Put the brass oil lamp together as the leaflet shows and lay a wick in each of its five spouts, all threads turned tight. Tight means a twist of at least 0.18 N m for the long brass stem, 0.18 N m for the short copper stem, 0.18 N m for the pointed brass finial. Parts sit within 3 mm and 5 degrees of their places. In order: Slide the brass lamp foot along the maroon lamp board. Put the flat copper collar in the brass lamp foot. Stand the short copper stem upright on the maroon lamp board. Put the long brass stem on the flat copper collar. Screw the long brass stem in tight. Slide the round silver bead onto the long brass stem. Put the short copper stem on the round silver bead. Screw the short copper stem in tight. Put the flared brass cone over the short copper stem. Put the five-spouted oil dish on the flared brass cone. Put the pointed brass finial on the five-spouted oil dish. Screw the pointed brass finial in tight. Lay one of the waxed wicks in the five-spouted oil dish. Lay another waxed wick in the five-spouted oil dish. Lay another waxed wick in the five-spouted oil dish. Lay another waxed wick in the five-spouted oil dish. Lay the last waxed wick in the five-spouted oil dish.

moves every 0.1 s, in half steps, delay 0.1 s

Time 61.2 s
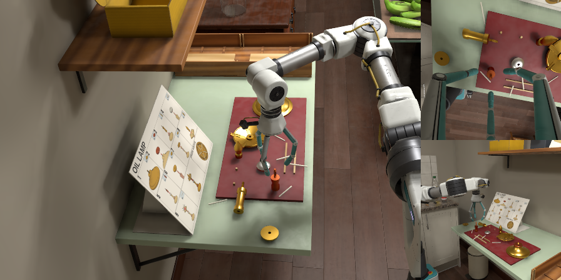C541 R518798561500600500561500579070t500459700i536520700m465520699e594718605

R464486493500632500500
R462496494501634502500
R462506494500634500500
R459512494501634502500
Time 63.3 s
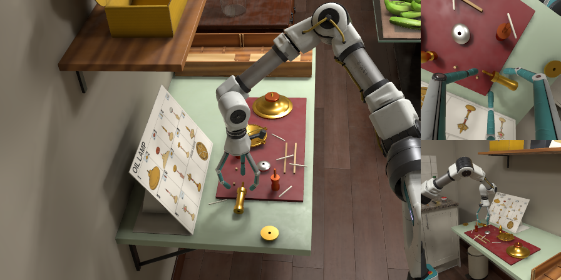C541 R493815559500600500481500402070t500459700i536520700m465520699e565696586

R505526496
R506536498
R504536499
R503526498501500502500
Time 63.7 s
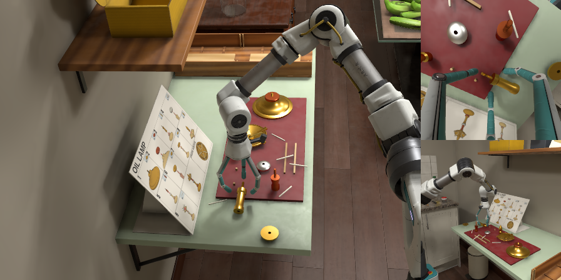C541 R494820559500600500481500402070t500459700i536520700m465520699e563698587

R503514498
hold
hold
hold
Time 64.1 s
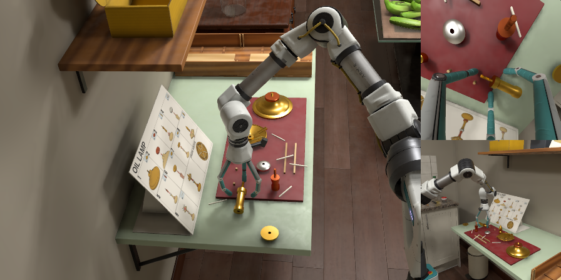C541 R494822559500600500481500402070t500459700i536520700m465520699e562698586

Ri489494500m510494500
Ri490494501m509495501
Ri490494501m509495501
Ri490494500m509495500
Ri489494499m510494500
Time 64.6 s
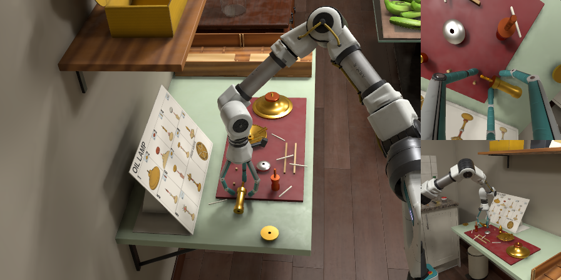C541 R494822559500600500481500402052t500459700i524513701m475514700e562698586

Rm509495499
Ri494497499m509495499
Ri490495498m512494498
Ri487494497m514494497
Ri485494496m515493495
Ri483495495m516494495
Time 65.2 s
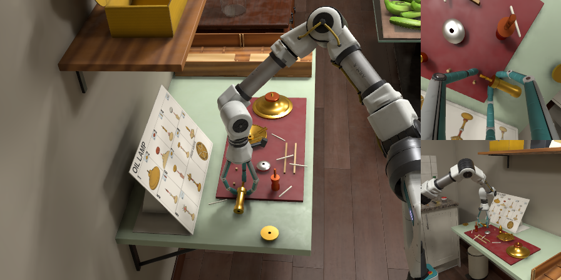C541 R494822558500600500481500402044t500459700i519509701m480509701e562698586

Ri482497495m517496495
Ri481499495m518498495
R502496499
R501488494
R500476487
R496458475
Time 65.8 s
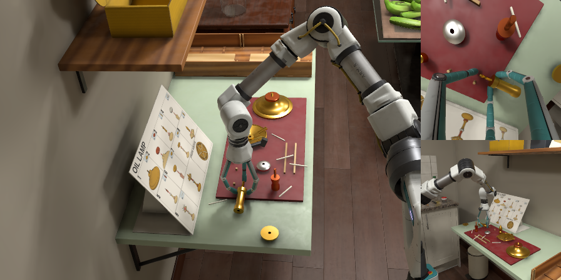C541 R494821558500600500481500402043t500459700i519509701m480509701e563698586

R494446464
R494442454
R493446447e494492489
R491456441e489504496
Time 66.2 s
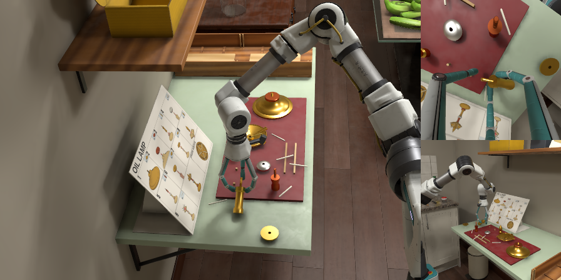C541 R492813551500600500481500402043t500459700i519509701m480509701e562693583

R492468442e482508494
R493480449e479510493
R495488455e481510495
R497496464e482516499
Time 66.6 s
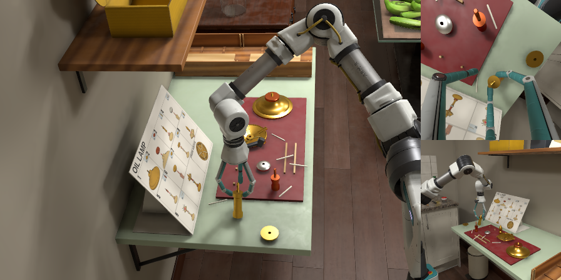C541 R491809542500600501481501402043t500459700i519509701m480509701e559693581

R498500468e483518501
R498502471e484520502
R497502474e485520504
R499502483
